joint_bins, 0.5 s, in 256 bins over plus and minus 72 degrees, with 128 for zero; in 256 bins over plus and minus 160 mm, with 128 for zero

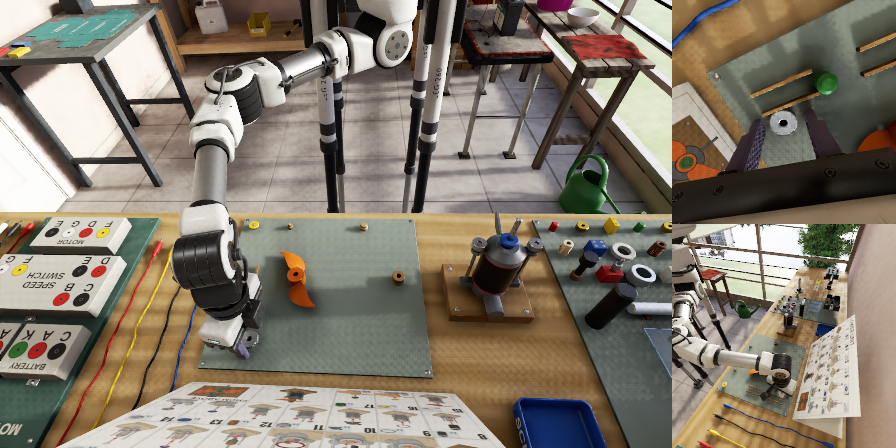R joints 57 88 -95 70 -90 85 -67, 824 -231 14, 0 0 -100, -99 16 0, 48. Torso joints 607. Base. Camera 1071 -28 582, -67 -9 -74, -7 100 -6

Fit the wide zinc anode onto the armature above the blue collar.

128 128 128 128 128 128 128 65 128 128 128 128
